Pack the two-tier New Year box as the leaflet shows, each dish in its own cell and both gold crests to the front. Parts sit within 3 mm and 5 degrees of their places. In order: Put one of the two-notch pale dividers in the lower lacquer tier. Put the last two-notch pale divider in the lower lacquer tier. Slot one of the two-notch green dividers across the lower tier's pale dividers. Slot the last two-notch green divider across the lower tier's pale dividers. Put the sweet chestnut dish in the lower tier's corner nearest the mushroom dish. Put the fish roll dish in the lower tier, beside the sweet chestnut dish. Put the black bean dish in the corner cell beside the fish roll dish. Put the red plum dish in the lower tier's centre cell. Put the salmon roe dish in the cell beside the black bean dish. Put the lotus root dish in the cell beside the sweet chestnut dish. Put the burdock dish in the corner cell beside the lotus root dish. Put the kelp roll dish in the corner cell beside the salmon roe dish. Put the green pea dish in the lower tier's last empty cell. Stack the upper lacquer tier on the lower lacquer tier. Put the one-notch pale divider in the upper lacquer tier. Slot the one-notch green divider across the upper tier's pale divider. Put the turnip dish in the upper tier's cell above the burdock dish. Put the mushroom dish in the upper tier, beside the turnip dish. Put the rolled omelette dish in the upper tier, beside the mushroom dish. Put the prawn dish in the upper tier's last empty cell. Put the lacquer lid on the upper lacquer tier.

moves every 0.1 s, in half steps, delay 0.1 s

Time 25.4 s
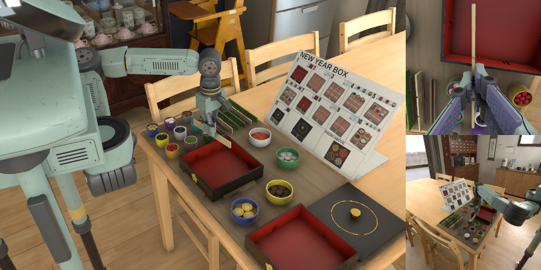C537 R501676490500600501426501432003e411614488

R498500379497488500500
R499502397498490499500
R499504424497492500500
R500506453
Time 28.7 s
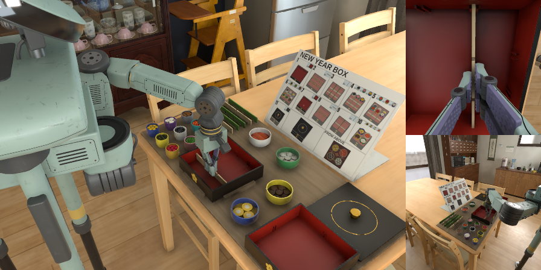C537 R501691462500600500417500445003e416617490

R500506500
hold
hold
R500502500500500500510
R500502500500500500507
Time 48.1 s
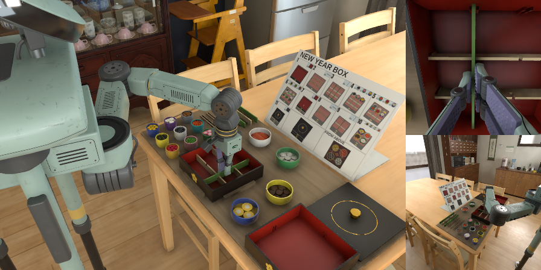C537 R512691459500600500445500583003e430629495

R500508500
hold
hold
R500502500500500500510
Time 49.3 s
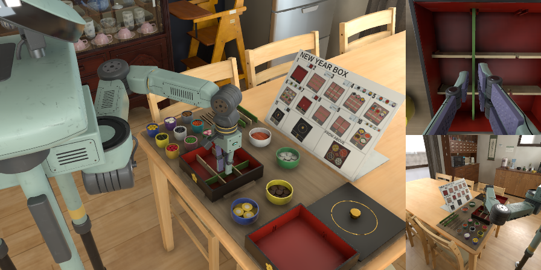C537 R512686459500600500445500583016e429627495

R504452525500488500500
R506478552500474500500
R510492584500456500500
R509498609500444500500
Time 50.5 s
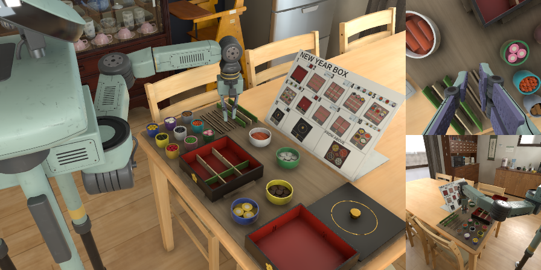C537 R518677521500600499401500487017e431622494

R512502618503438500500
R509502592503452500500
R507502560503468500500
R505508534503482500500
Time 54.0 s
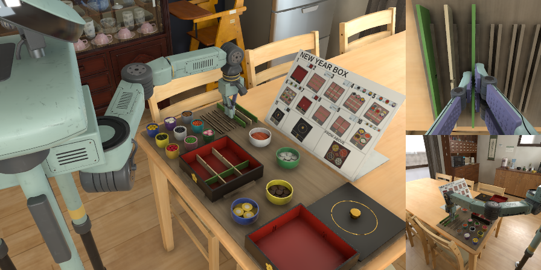C537 R521694546500600500417500445003e445631496

R498440499
R498420493500502500500
R495430476500512500500
R491452456500522500500
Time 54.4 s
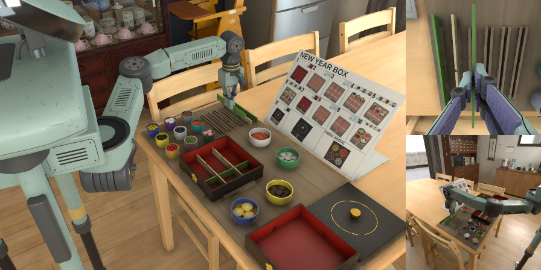C537 R521681545501600500416501446003e445626496

R482478427500538500500
R475492399499552502500
R472498380499562502500
R471500374497564500500
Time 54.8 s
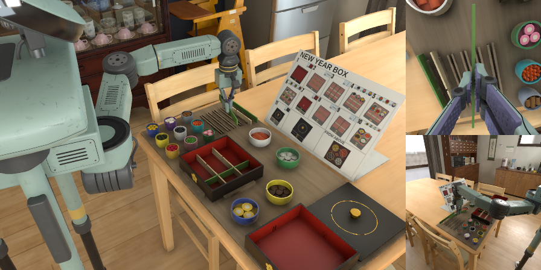C537 R516676525500600502402501479003e430621494

R469502367497568500500
R468502372496566502500
R471500371496566502500
R473500373496566502500
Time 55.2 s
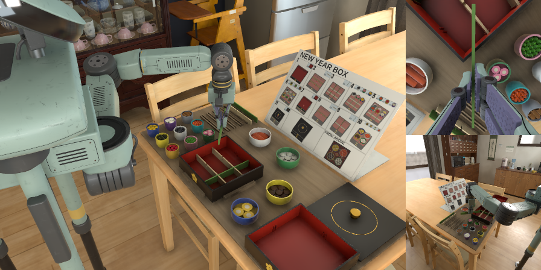C537 R510676501501600501402500521003e421621492

R472500377497564500500
R474502391497556500500
R482504424497538500500
R489508452499526502500
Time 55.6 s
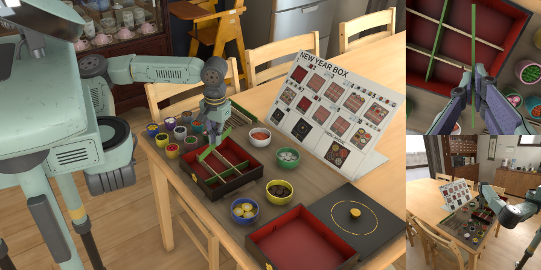C537 R504677476501600501421500562003e415622491

R495512476
R500518490497504500500
hold
R502504501
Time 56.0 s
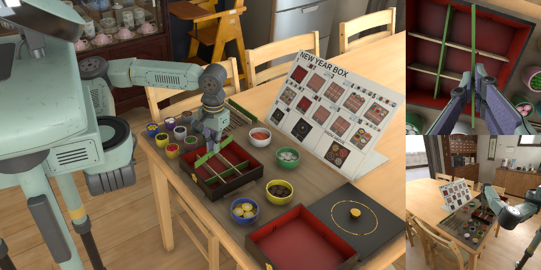C537 R504679472500600499425501566003e415623491

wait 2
R500502500
R497504500
R497508500
R499510502
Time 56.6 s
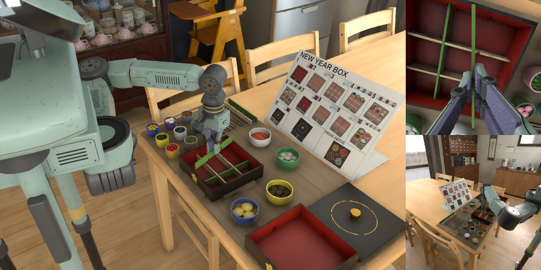C537 R504680473500600499425501566003e415624492

R500510500502502501500
R500510500502512501500
R500510500500522500500
R500512500500526500500
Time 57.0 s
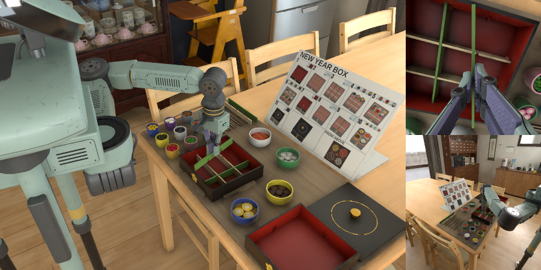C537 R504682473500600500427500569003e415625492

R500512500500524500500
R500510500500522500500
R500510500500518500500
R500512500500512500500
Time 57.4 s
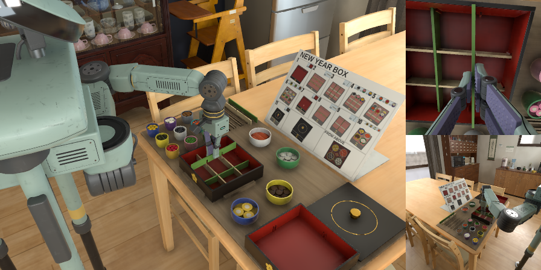C537 R504684473500600500441500580003e415627492

R500512500
R500510500
R500510500
R500512500
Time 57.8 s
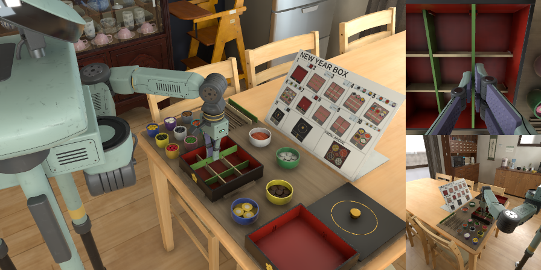C537 R504687473500600500445500583003e415629492

R500512500
R500512500
R500510500
R500510500
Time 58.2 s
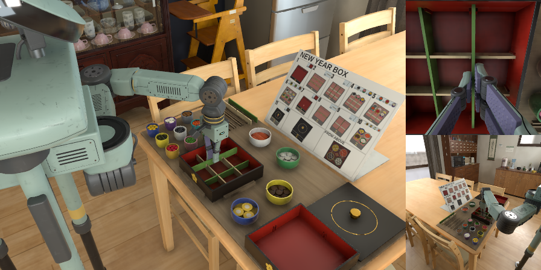C537 R504689473500600500445500583003e415630493

R500512500
R500512500
R500510500
R500506500
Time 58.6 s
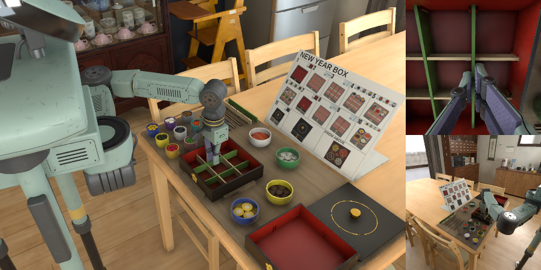C537 R504691473500600500445500583003e415631493

hold
hold
R500500500
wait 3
R500500500500500500510
R500500500500500500507
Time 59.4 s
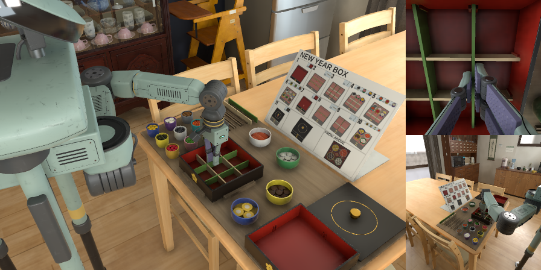C537 R504692473500600500445500583003e415631493

hold
hold
R500496500
R498484499
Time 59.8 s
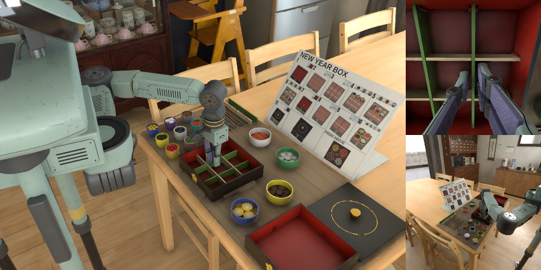C537 R504692473500600500445500583013e415631493

R498480499
R500486500e503520502
R501496498e504544505
Re506552505
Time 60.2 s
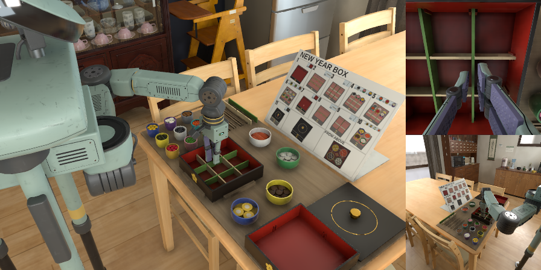C537 R503689473500600500445500583013e415632493

R500482500500500500540e508530503
R499446502500500500540
R492434507500496500540e503488500
R481452516500492500540e486496495
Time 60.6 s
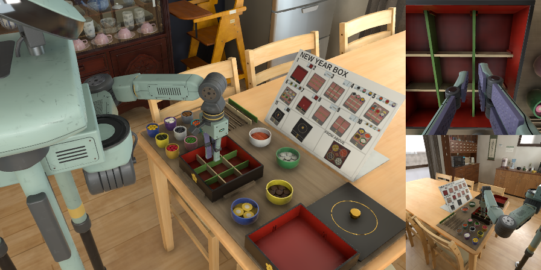C537 R503684473500600500445501583018e416637493

R461480533500486500535e458504486
R435492554502476501500e426504475
R415498571500468500500
R406502580500464500500
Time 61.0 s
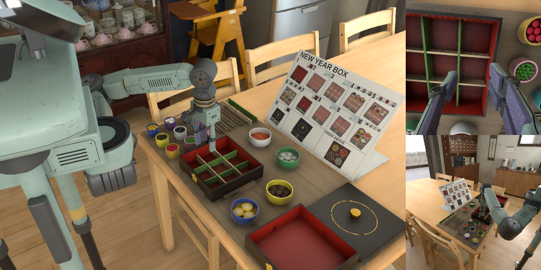C537 R493677481500600500434500575056e402638488

R401500583500462500500
R396500587500460503500
R397500585500460503500
R400500585502460501500
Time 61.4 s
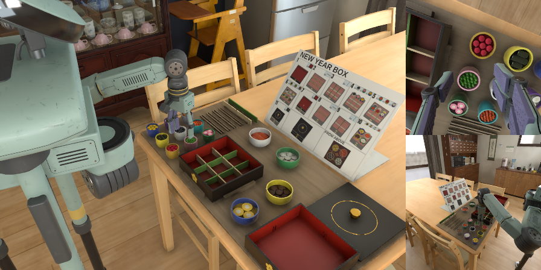C537 R474677497501600500417501556060e388640480

R403500580502462501500
R408500576502466501500e468522469
R431500559502474501500e488546486
R454504538502482501500e499544494
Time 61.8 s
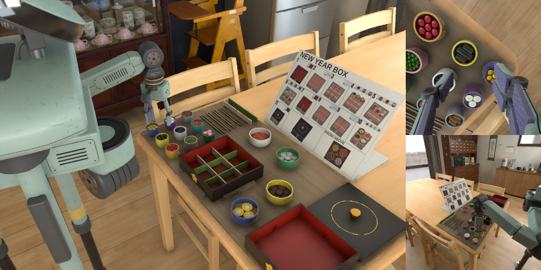C537 R454677514501600500405501532060e378642471

R477510520500490503500e503534500
R491512508e504522501
R499516502e503518502
R503508500e502510501
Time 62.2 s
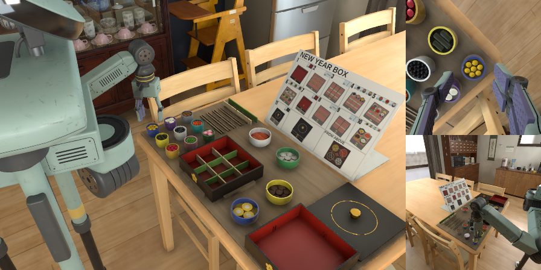C537 R447679520500600500403500523060e378650471

hold
hold
hold
R500504500
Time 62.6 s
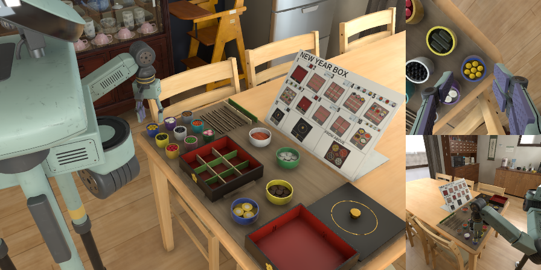C537 R447680519500600500403500523060e378651471

R500508500
R499518502
R499530504
R500536503e504536495
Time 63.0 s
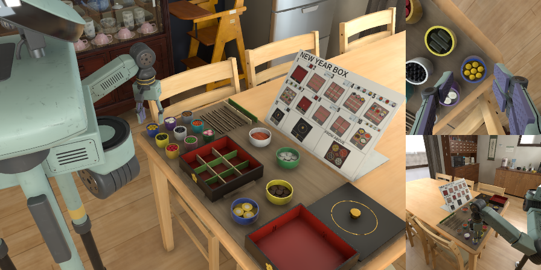C537 R447682520500600500403500523060e378653470

R502534501e504538495
R500524500e505532496
R498514499500500500480e505528496
R500504500
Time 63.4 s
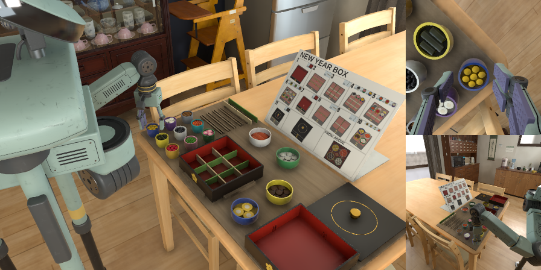C537 R447688520500600500403500523060e379659470

R502504501
hold
hold
hold
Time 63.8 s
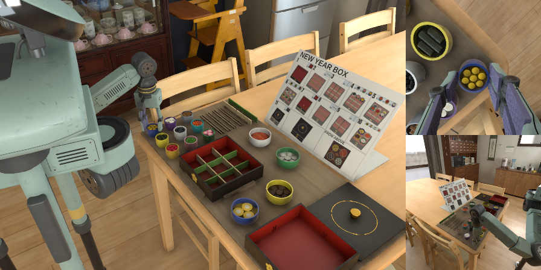C537 R447689520500600500403500523046e380661470

hold
R500500500500500500492
hold
hold
hold
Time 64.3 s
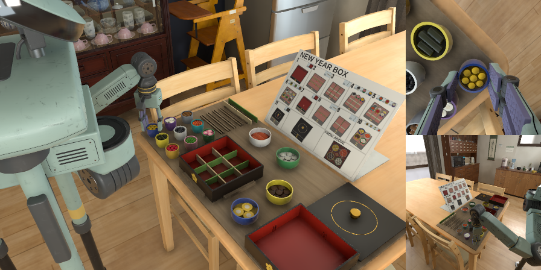C537 R447689520500600500403500523045e380661470

hold
R500498500
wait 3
R500488500e496484502
R500474500e492462504
R501446498e491440506
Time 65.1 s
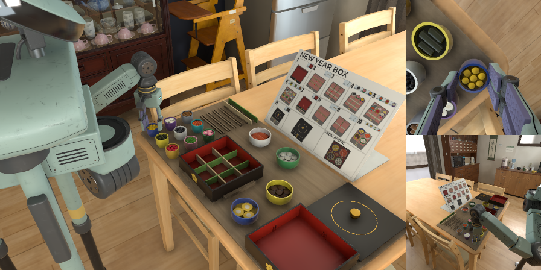C537 R447688520500600500403500523045e379660470

R506424495e490406507
R522426484500500497500e489394504
R541444471e500400503
R566470455498500496500e508408503
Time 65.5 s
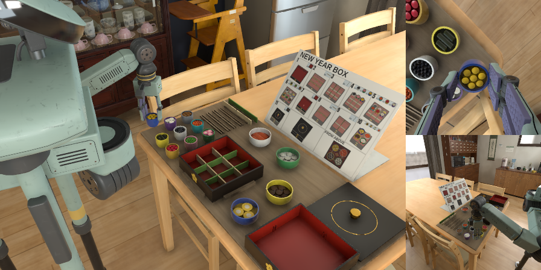C537 R450674518500600500403500523045e378637471

R585490439499500494500e520424510
R597500430499500494500e530460523
R602502426498500493500e544486535
R604500428498500493500
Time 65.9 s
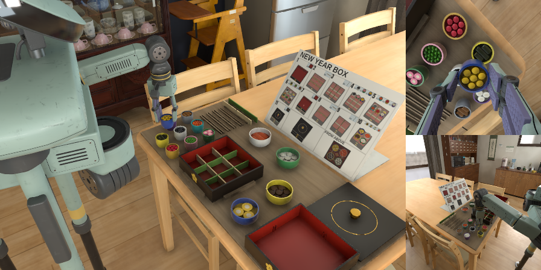C537 R468671505503600500403503523045e384626476

R603500425498500493500
R603500425498500493500
R602500426498500493500
R603500429
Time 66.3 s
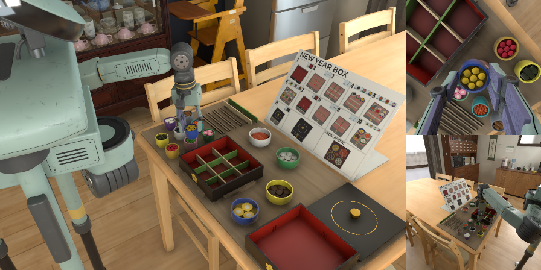C537 R490671489507600499403507523045e399624485

R605500426499502494500
R605500426498502493500
R601500428498500493500
R591500435499500494500
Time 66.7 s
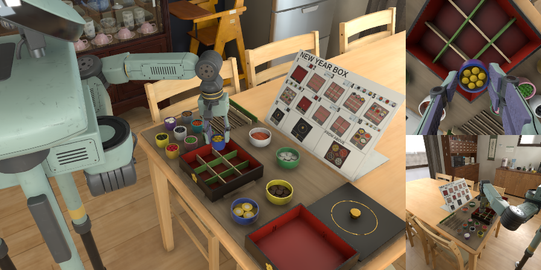C537 R509671476510600498403510524045e415621491

R580500442499500494500
R557500460499500494500
R534504478
R514510491
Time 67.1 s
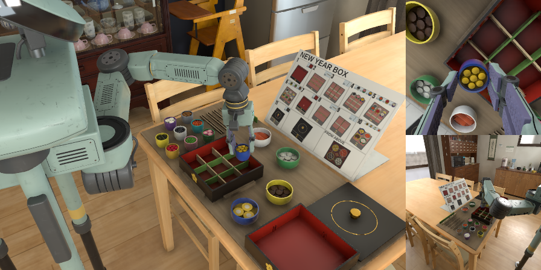C537 R527672463513599497404513523045e434619494

R505514496
R501510498
hold
hold
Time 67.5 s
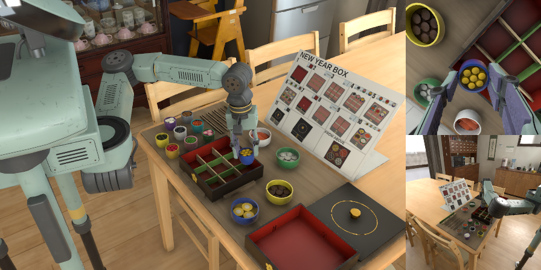C537 R528674462513599497404514523045e435620494

R499502502
R499508502
R500518500
R500528500
R500536500
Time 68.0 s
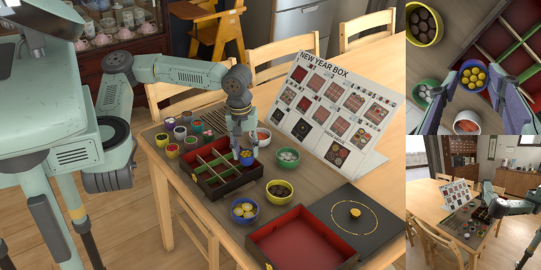C537 R528676462513599497404514523045e435621495

R500540500
R500538500
R500534500
R498522499
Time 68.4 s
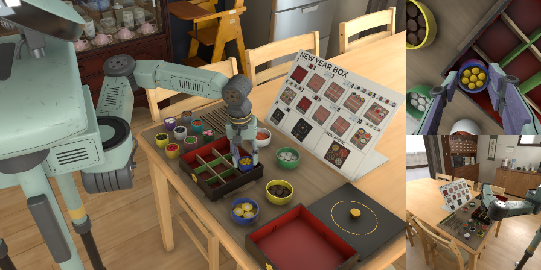C537 R528684462513599497404514523045e435624495

R498510499
R500502500
hold
hold
